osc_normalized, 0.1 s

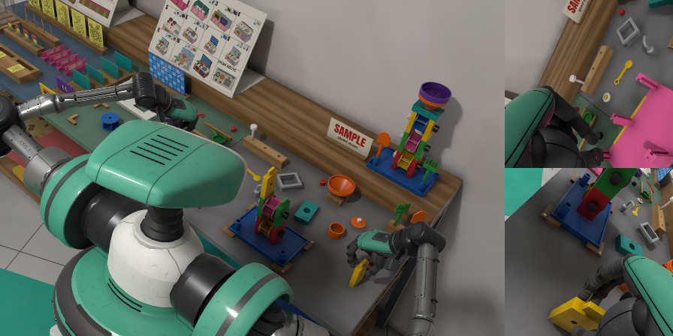R 509 -255 66, -1 -1 -100, 8 100 -1, 28, tips 14 26 124, 23 68 125, 7 68 125, -10 40 66, -21 39 59. L 445 315 198, 11 24 -97, -91 42 0, 0, tips 15 -37 125, 16 -57 126, 6 -43 74, -10 -40 66, -22 -39 60. Base. Camera -326 -439 1079, 62 41 -67, 62 -78 10

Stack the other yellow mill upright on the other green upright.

[0.004, -0.002, -0.005, 0.000, 0.000, 0.000, 0.42, 0.000, 0.000, 0.000, 0.000, 0.000, 0.000, 0.000, 0.000, 0.000, 0.000, 0.000, 0.000, 0.000, 0.000, 0.000, 0.000, 0.000, 0.000, 0.000, 0.000, 0.000, 1.00, 0.000, 0.000, 0.000, 0.000, 0.000, 0.000, 0.000, 0.000, 0.000, 0.000, 0.000, 0.000, 0.000, 0.000, 0.000, 0.000, 0.000, 0.000]
